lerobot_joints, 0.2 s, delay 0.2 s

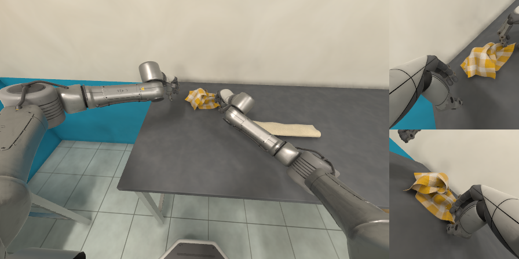R joints 44 24 -44 74 15 -37 38, 835 -95 826, 38 14 -91, 85 32 41, 28, tips 15 30 134, 25 73 135, 6 74 135, -11 74 131. L joints 70 47 -78 89 42 -47 61, 804 150 902, 14 -3 -99, -96 25 -14, 40, tips 14 -23 134, 25 -79 135, 6 -79 135, -11 -79 131. Torso joints 690. Base. Head 3 48. Camera 136 5 1387, 67 4 -75, 5 -100 0
{"right_j1.pos": 44.5, "right_j2.pos": 24.5, "right_j3.pos": -44.5, "right_j4.pos": 74.3, "right_j5.pos": 14.5, "right_j6.pos": -36.9, "right_j7.pos": 38.3, "right_grip.pos": 27, "right_thumb_x.pos": 15.2, "right_thumb_y.pos": 30.0, "right_thumb_z.pos": 133.9, "right_index_x.pos": 24.5, "right_index_y.pos": 73.0, "right_index_z.pos": 135.2, "right_middle_x.pos": 6.3, "right_middle_y.pos": 74.5, "right_middle_z.pos": 135.1, "right_ring_x.pos": -11.4, "right_ring_y.pos": 73.7, "right_ring_z.pos": 131.3, "left_j1.pos": 69.7, "left_j2.pos": 47.3, "left_j3.pos": -78.2, "left_j4.pos": 88.9, "left_j5.pos": 42.0, "left_j6.pos": -46.9, "left_j7.pos": 61.4, "left_grip.pos": 39, "left_thumb_x.pos": 14.0, "left_thumb_y.pos": -22.8, "left_thumb_z.pos": 134.1, "left_index_x.pos": 24.6, "left_index_y.pos": -79.1, "left_index_z.pos": 135.2, "left_middle_x.pos": 6.5, "left_middle_y.pos": -79.0, "left_middle_z.pos": 135.0, "left_ring_x.pos": -11.2, "left_ring_y.pos": -79.4, "left_ring_z.pos": 131.3, "t1.pos": 690.4, "forward.pos": 0.0, "left.pos": 0.0, "turn_left.pos": 0.0, "pan.pos": 3.1, "tilt.pos": 47.9}

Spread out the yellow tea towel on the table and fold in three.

{"right_j1.pos": 45.0, "right_j2.pos": 23.9, "right_j3.pos": -44.6, "right_j4.pos": 72.8, "right_j5.pos": 14.7, "right_j6.pos": -36.1, "right_j7.pos": 38.1, "right_grip.pos": 21, "right_thumb_x.pos": 15.4, "right_thumb_y.pos": 32.9, "right_thumb_z.pos": 133.7, "right_index_x.pos": 24.5, "right_index_y.pos": 70.5, "right_index_z.pos": 135.1, "right_middle_x.pos": 6.3, "right_middle_y.pos": 72.0, "right_middle_z.pos": 135.1, "right_ring_x.pos": -11.4, "right_ring_y.pos": 67.7, "right_ring_z.pos": 131.3, "left_j1.pos": 69.7, "left_j2.pos": 47.3, "left_j3.pos": -78.2, "left_j4.pos": 88.9, "left_j5.pos": 42.0, "left_j6.pos": -46.9, "left_j7.pos": 61.4, "left_grip.pos": 38, "left_thumb_x.pos": 13.9, "left_thumb_y.pos": -22.2, "left_thumb_z.pos": 134.1, "left_index_x.pos": 24.7, "left_index_y.pos": -79.5, "left_index_z.pos": 135.3, "left_middle_x.pos": 6.5, "left_middle_y.pos": -79.7, "left_middle_z.pos": 135.1, "left_ring_x.pos": -11.2, "left_ring_y.pos": -79.3, "left_ring_z.pos": 131.3, "t1.pos": 690.4, "forward.pos": 0.0, "left.pos": 0.0, "turn_left.pos": 0.0, "pan.pos": 3.1, "tilt.pos": 47.8}
